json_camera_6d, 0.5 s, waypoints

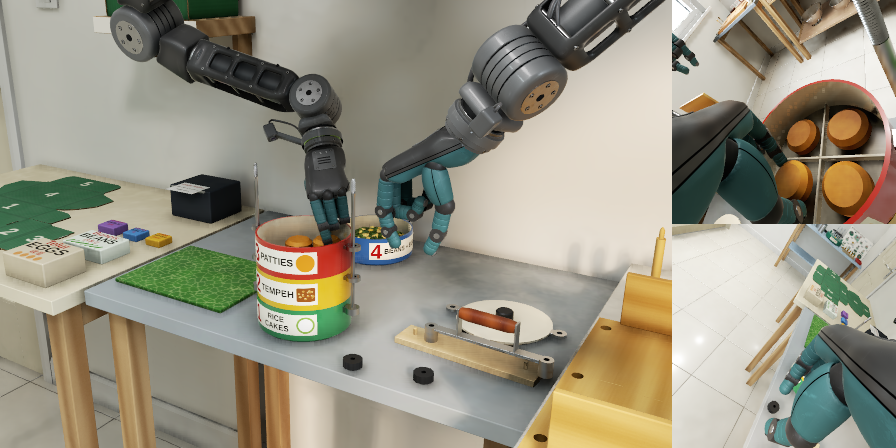R 88 19 840, 0 95 33, -85 -17 50, 16, tips 15 25 124, 15 69 126, 6 43 74, -10 41 66. L -13 21 1145, 14 94 32, -6 -31 95, 24, tips 15 -19 125, 15 -73 125, 7 -43 70, -10 -40 62. Base. Camera 1294, 0 -95 -33
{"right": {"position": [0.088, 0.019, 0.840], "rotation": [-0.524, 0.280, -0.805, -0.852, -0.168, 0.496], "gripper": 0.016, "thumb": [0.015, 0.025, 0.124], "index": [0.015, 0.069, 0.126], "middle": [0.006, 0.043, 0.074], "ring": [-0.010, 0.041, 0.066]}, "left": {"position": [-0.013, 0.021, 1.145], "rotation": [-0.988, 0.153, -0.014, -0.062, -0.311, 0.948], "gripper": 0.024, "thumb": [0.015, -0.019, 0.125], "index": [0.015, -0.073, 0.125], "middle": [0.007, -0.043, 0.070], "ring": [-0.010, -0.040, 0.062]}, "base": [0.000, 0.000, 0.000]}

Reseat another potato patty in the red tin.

{"right": {"position": [0.088, 0.019, 0.840], "rotation": [-0.524, 0.280, -0.805, -0.852, -0.168, 0.496], "gripper": 0.016, "thumb": [0.015, 0.025, 0.124], "index": [0.015, 0.069, 0.126], "middle": [0.006, 0.043, 0.074], "ring": [-0.010, 0.041, 0.066]}, "left": {"position": [-0.014, -0.019, 1.131], "rotation": [-0.988, 0.153, -0.014, -0.062, -0.311, 0.948], "gripper": 0.010, "thumb": [0.016, -0.023, 0.124], "index": [0.016, -0.070, 0.125], "middle": [0.007, -0.043, 0.070], "ring": [-0.010, -0.040, 0.062]}, "base": [0.000, 0.000, 0.000]}
